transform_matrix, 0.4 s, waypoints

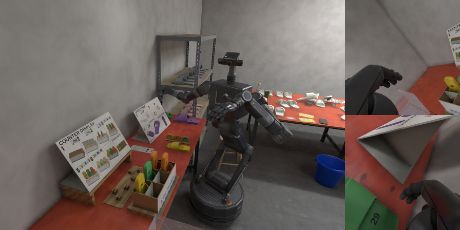R 109 -753 86, -6 -15 -99, 87 48 -13, 78, tips 15 0 124, 24 93 126, 6 93 126, -10 40 66, -21 39 60. L 529 253 427, 57 -6 -82, -81 9 -57, 96, tips 15 12 123, 21 -106 124, 4 -106 125, -13 -107 122, -28 -104 102. Base. Camera 1329 794 867, -62 -68 -40, -74 67 2
right matrix: -0.491 0.869 -0.061 0.109 0.865 0.477 -0.155 -0.753 -0.105 -0.129 -0.986 0.086; gripper: 0.078; thumb: 0.015 0.000 0.124; index: 0.024 0.093 0.126; middle: 0.006 0.093 0.126; ring: -0.010 0.040 0.066; little: -0.021 0.039 0.060
left matrix: -0.105 -0.814 0.571 0.529 -0.994 0.088 -0.058 0.253 -0.003 -0.574 -0.819 0.427; gripper: 0.096; thumb: 0.015 0.012 0.123; index: 0.021 -0.106 0.124; middle: 0.004 -0.106 0.125; ring: -0.013 -0.107 0.122; little: -0.028 -0.104 0.102
base: 0.000 0.000 0.000

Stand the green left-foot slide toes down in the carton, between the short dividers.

right matrix: -0.530 0.845 -0.075 0.103 0.844 0.517 -0.144 -0.753 -0.083 -0.139 -0.987 0.074; index: 0.024 0.092 0.126; ring: -0.010 0.040 0.065
left matrix: -0.105 -0.815 0.570 0.529 -0.994 0.087 -0.059 0.254 -0.002 -0.573 -0.820 0.427
